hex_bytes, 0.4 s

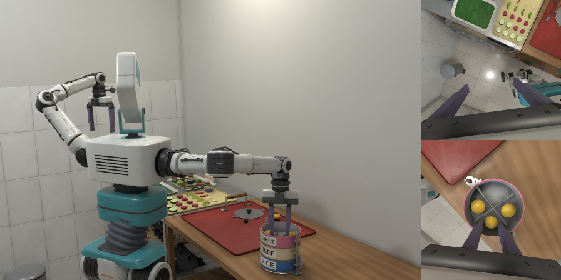R 236 607 1426, -4 99 -15, 97 0 -26, 42. L -560 283 2067, 0 100 0, 87 0 -49, 128. Base. Camera 1568, -1 17 99, 100 3 0

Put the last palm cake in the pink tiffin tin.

9377FA5417FA82580FAB3800800800800800800000800800800
